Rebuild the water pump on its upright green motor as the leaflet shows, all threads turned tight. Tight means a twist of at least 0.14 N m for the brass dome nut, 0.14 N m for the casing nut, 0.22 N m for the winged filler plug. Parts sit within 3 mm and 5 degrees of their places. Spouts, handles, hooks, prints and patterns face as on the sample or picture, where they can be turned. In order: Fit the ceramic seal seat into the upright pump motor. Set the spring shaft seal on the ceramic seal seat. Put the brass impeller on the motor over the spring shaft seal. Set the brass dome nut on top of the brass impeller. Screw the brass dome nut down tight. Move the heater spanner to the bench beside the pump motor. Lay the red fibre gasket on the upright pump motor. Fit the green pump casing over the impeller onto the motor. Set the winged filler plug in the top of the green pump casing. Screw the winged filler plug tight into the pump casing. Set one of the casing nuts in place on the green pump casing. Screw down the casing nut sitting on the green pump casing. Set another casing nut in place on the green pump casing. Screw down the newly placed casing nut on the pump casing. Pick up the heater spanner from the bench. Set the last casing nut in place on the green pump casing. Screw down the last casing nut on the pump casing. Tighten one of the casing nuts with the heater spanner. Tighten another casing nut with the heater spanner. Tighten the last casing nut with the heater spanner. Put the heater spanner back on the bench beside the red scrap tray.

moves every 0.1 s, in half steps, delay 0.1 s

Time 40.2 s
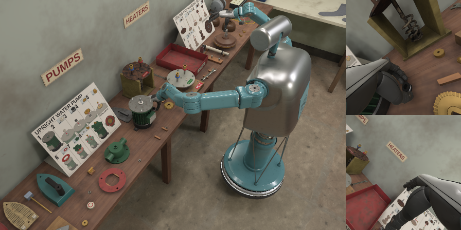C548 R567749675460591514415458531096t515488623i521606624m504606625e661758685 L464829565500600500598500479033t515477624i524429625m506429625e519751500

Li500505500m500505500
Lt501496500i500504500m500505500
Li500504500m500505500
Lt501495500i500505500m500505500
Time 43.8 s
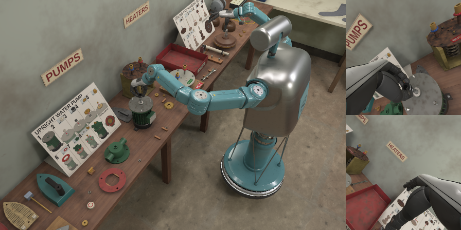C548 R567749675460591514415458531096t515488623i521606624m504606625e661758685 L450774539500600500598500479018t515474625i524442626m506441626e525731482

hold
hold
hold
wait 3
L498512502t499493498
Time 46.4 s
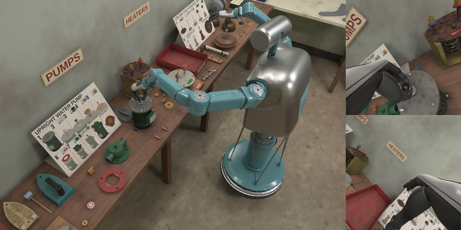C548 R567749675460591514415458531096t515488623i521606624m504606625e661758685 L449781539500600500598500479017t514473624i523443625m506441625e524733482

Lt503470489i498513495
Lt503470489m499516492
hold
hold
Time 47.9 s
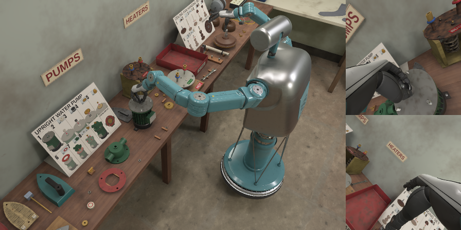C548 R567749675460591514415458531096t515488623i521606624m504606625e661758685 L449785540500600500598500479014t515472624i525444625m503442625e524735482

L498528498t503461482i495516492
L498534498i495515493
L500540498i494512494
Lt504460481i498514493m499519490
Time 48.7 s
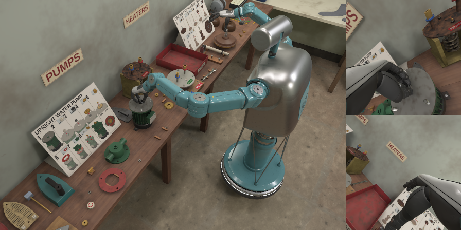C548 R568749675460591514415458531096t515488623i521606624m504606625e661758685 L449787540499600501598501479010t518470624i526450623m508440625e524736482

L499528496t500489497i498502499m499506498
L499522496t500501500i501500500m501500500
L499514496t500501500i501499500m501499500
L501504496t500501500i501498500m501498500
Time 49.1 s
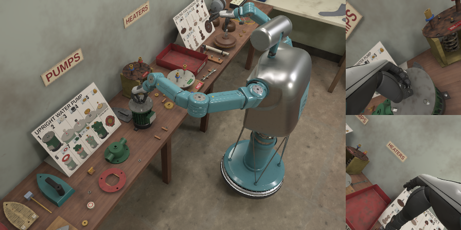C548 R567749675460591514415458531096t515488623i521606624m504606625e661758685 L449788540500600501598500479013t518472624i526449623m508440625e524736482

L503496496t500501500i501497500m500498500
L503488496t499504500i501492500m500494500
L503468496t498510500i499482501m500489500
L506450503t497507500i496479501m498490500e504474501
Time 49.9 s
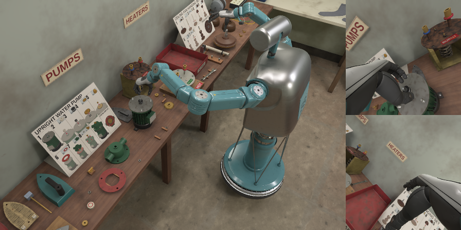C548 R567749675460591514415458531096t515488623i521606624m504606625e661758685 L458774545500600500598500479038t516480624i524425625m507427625e525731481

L564506553
L536526530
L514526512e501500506
hold
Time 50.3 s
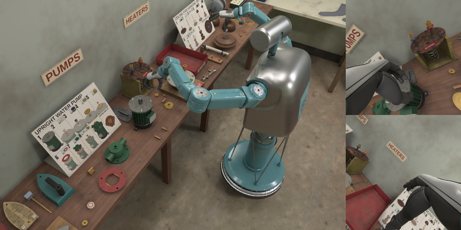C548 R567749675460591514415458531096t515488623i521606624m504606625e661758685 L469776555500600500598500479035t515478624i524428625m507428625e525729483

L502500500
hold
hold
Lt500504501i500495501m499504498
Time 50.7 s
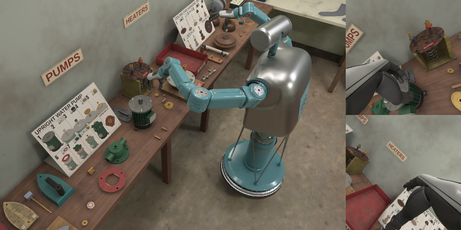C548 R567749675460591514415458531096t515488623i521606624m504606625e661758685 L470777555500600500598500479035t515478624i524428625m507428625e525729483

Lt499514502i497484502m498517487
Lt500525501i496476501m499524471
Lt500529498i495472497m500523456
Lt501522497i494481496m501513466
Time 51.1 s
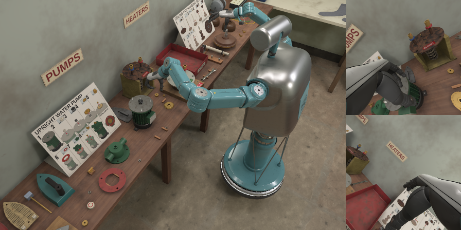C548 R567749675460591514415458531096t515488623i521606624m504606625e661758685 L470777555500600500598500479052t515496626i521409627m505449605e525729483

Lm501504482
Lm501501493
Lm500500495
hold
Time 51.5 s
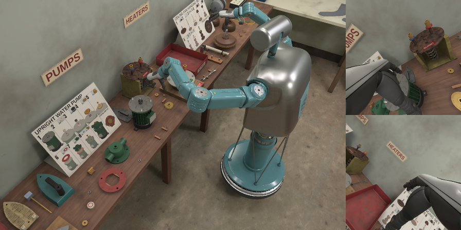C548 R567749675460591514415458531096t515488623i521606624m504606625e661758685 L470776555500600500598500479071t515512623i516395623m506457577e525729483

hold
hold
L509514508500492500500t500497501i500510502
L519534517500486500500t499491501i499516501
L534560530500484500500t499489501i499517495
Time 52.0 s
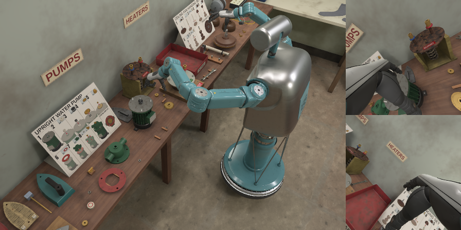C548 R567749675460591514415458531096t515488623i521606624m504606625e661758685 L470777556500600500598500481070t515512623i516396624m506457574e525729484

L546582540500484500500t500489500i500514489
L554596543500484500500t500490498i501512484e482524546
L556600544500484500500t500489492i501511488e483524554
L552604541500480500500t501486483i501510493
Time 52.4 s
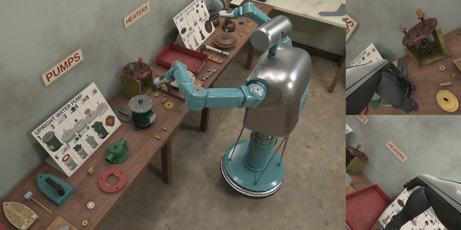C548 R567749675460591514415458531096t515488623i521606624m504606625e661758685 L479794563500600500600500493046t515498624i516419615m506457574e522733491

L545604536500478500500i500503498
L530594525500480500500t501490489i501504499
L516574515500482500500t500496499i500501500
L505546505502488500500t499496501i501508498m500500499e498520526
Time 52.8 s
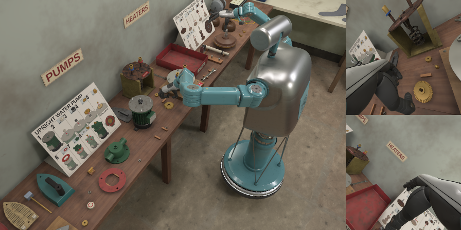C548 R567749675460591514415458531096t515488623i521606624m504606625e661758685 L489815570500600500600500508027t516484608i516427608m506457574e519742503

L502522500500494500500t500499499i500501500m501500500e498506510
L500508500500498500500
Lt501500498m500500501
Lt500498499i500502500
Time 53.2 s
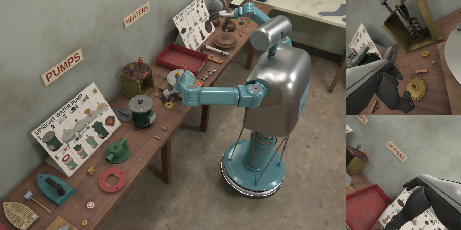C548 R567749675460591514415458531096t515488623i521606624m504606625e661759685 L489822571500600500599500514022t516480607i517430607m506457574e519745507

Lt500491498i501509497m500500498
Lt500499500i500500501m500499500
Lt500499501i499497501
Lt500501501m500500501
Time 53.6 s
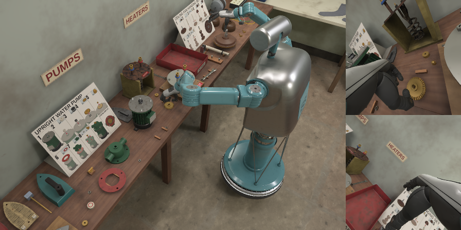C548 R567749675460591514415458531096t515488623i521606624m504606625e661759685 L489822571500600500599500514015t516475606i518435606m506457573e519745507

Li500498500
hold
hold
L497516506
L496532512
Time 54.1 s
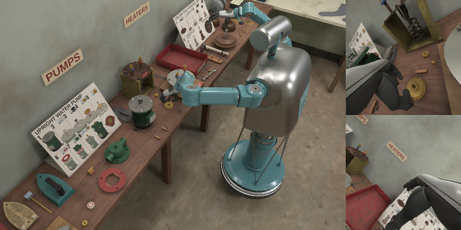C548 R567749675460591514415458531096t515488623i521606624m504606625e661759685 L489822571500600500599500514018t516476606i517430608m506457574e519745507

L496540510
L497540506
L500534502
L500524500
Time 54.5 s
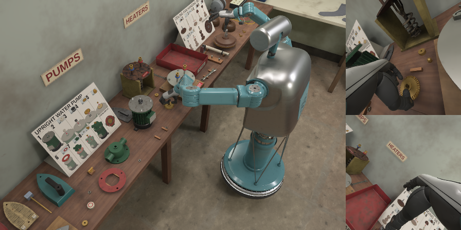C548 R567749675460591514415458531096t515488623i521606624m504606625e661759685 L489829573500600500599500514018t516476606i517430608m506457574e519750510

L500512500
hold
hold
Lt501497500i500502501
Lt501495500i500504501
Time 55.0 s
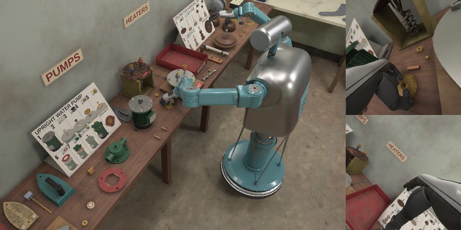C548 R567749675460591514415458531096t515488623i521606624m504606625e661759685 L489832573500600500599500514018t516476606i517430607m506457574e519752511

hold
Lt500501500i500504501
Li500504501
Li500504501
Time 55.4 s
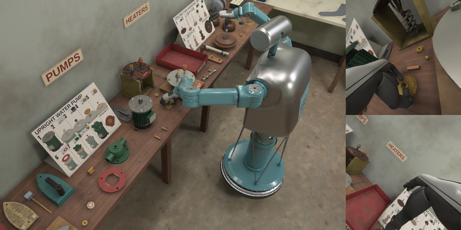C548 R567749675460591514415458531096t515488623i521606624m504606625e661759685 L489832573500600500599500514013t517473606i517434607m506457574e519752511

Li500504501
Li500504500
Li500504500
Li500504500
Li500504501
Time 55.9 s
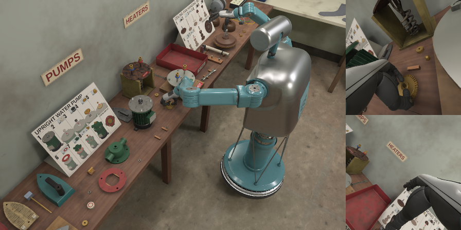C548 R567749675460591514415458531096t515488623i521606624m504606625e661759685 L489832573500600500599500514013t517476606i518440607m506457574e519752511

Li500499500
Lt500496499i500502499m500500499
Lt501492498i501504498m500500497
Lt501491498i501507497
Lm500500497
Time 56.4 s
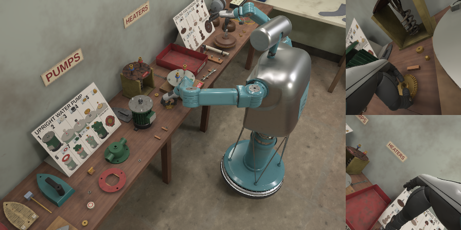C548 R567749675460591514415458531096t515488623i521606624m504606625e661759685 L489832573500600500599500514010t517473606i518440607m506457572e519752511

Lt500495497m500500497
Lm500500497
Lm500500497
L500506498
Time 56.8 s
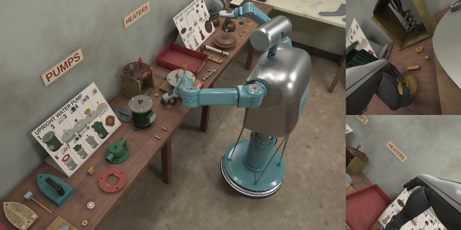C548 R567749675460591514415458531096t515488623i521606624m504606625e661759685 L489832573500600500599500514009t518471607i518439608m506457568e519751511

L500500498m500500497
L500490498e500486500
L500474500500502500500
L500456500500506502500t499496497i502510495m500499498
L500430500500516500500
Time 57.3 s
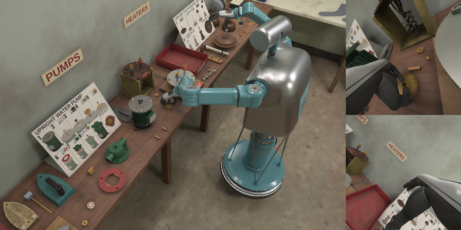C548 R567749675460591514415458531096t515488623i521606624m504606625e661758685 L489830573500600500599500513009t518471607i518438608m506457565e519749510

L500404500500526500500
L500386500500532500500m500499498e506440452
L498380500500534500500e510438451
L494378497500536500500e515444448
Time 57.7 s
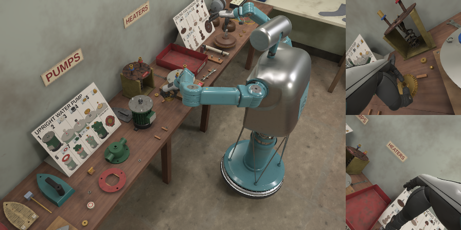C548 R567749675460591514415458531096t515488623i521606624m504606625e661758685 L489811573500600500600500496009t518471607i518439608m506455564e519740502

L486380488498538500500e519448446
L468390470498540498500
L451404455500542498500
L431428440500542500500
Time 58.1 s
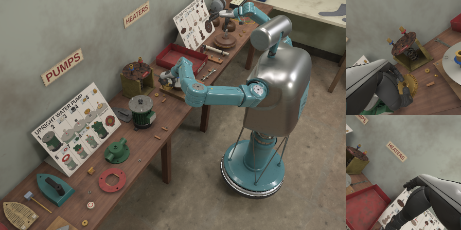C548 R567748675460591514415458531096t515488623i521606624m504606625e661758685 L485786570500600500595500469009t518471607i518439608m506455562e523729490

L418448430500540500500
L411464423500536500500
L410476420500534502500
L410488420498534502500
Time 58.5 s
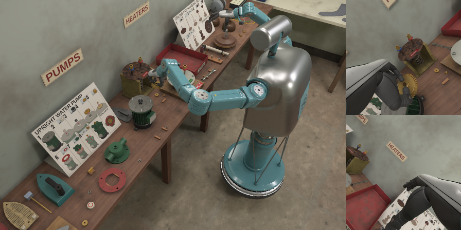C548 R567749675460591514415458531096t515488623i521606624m504606625e661758685 L469773556501600500582500443009t518471607i518438608m506455562e526730480

L413496425498534502500
L434512445500534502500
L459524465500532502500
L483524483498522502500
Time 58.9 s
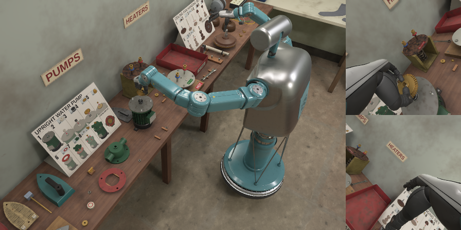C548 R567749675460591514415458531096t515488623i521606624m504606625e661758685 L451773541500600500566500425009t518471607i518438608m506455562e524735482

L495516495e497502506
Le500496500
L500500500
hold
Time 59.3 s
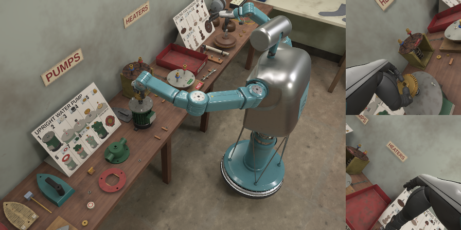C548 R567749675460591514415458531096t515488623i521606624m504606625e661759685 L449777539500600500558500418009t518471607i518438608m506455562e523736485

L502500500500500500500t498497496i502510494
L500500500
hold
hold
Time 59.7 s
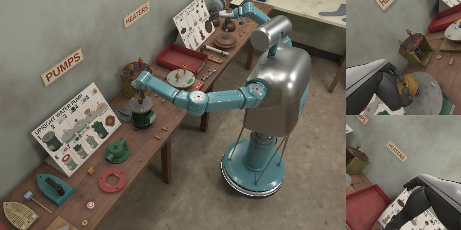C548 R567749675460591514415458531096t515488623i521606624m504606625e661758685 L449776539500600500558500419010t517471607i518439608m506455562e523736484

hold
hold
L500502500500498500500
L500506498500494500500
L500510498500490500500
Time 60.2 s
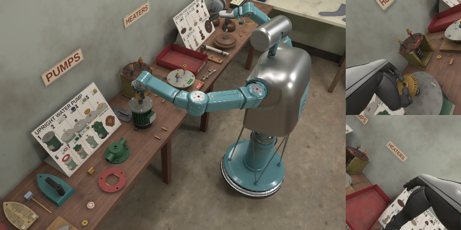C548 R567749675460591514415458531096t515488623i521606624m504606625e661758685 L449777539500600500558500419010t517471606i518439608m506455562e523736484

L500510498502488500500
L502510498
L500512498
L500512500
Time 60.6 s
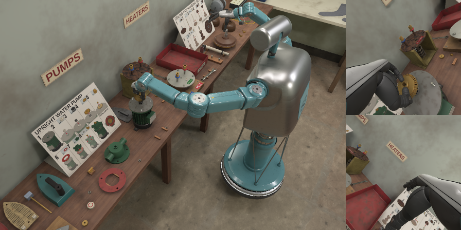C548 R567749675460591514415458531096t515488623i521606624m504606625e661758685 L449779539500600500564500423010t517471606i518439608m506455562e524737482

L500510500
L500508500
L500510500
L500512500
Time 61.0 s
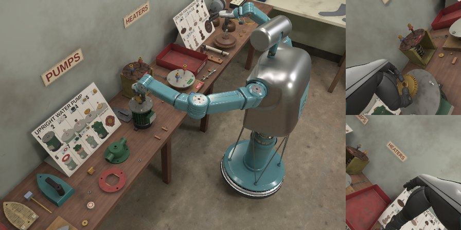C548 R567749675460591514415458531096t515488623i521606624m504606625e661758685 L449781538500600500564500423010t517471606i518439608m506455562e524738482

L500510500
L500510500
L502510500
hold
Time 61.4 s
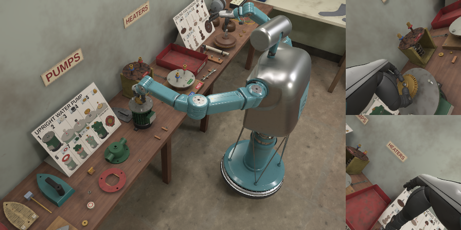C548 R567749675460591514415458531096t515488623i521606624m504606625e661758685 L449784539500600500564500423010t517471606i518439608m506455562e524739482

hold
L500500500500494498500
L500500500500490498500
L500500500500492500500
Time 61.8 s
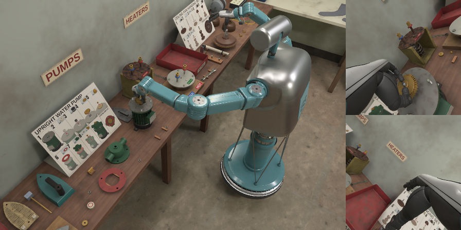C548 R567749675460591514415458531096t515488623i521606624m504606625e661758685 L449785539500600501565500424010t516471606i518439608m506455562e524739482

hold
hold
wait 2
Lt500498499i501505497
Lt500500499i500501500
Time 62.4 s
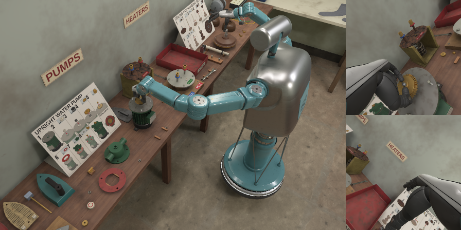C548 R567749675460591514415458531096t515488623i521606624m504606625e661758685 L449785539500600501568500426010t516471606i518439608m506455562e524739481

Lt500501500i500499500
L500502500t500502500i500498500
Lt500503500i500497500
Lt500504501i500497500
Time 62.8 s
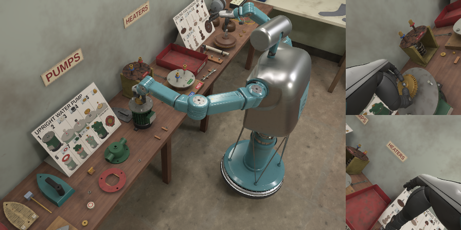C548 R567749675460591514415458531096t515488623i521606624m504606625e661758685 L449785539500600501568500426012t516473606i518437608m506455562e524739481

Lt499504500i499496500
L500500500t499501500i499496500
hold
Lt500499500
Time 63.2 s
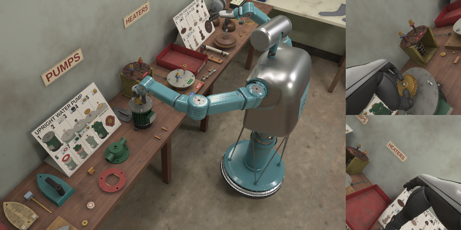C548 R567749675460591514415458531096t515488623i521606624m504606625e661758685 L449785539500600501568500426018t516476606i517433608m506455562e524739481

hold
hold
L500488500t502497500m500502512
L500464500t502496499i501503499m500502511
L509452518500498500500t501493498i501507498m500501506e501472506
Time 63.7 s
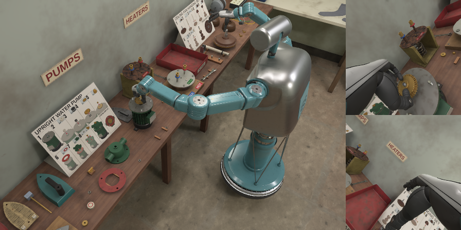C548 R567749675460591514415458531096t515488623i521606624m504606625e661758685 L449783538500600501568500426015t516474606i517432608m507457568e524739481

L526460549500496500500t501492497i502509496m500500497
L540484579500496502500t500502501i500499501m500500502
L551516600500496502500t500500501i500500501m500500502
L557538609500496500500t500503502i499496503m500499505
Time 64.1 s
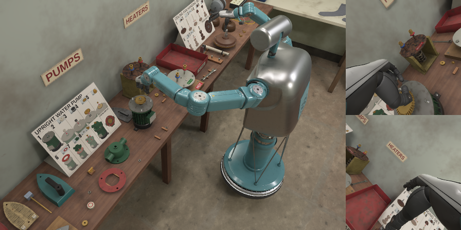C548 R567749675460591514415458531096t515488623i521606624m504606625e661758685 L455777550499600500570501428007t517470605i518437606m507457571e524734483

L559544611502496500500i499498501e487492544
L557544611502496500500
L557546611502496500500t500501500
L554558604502494500500
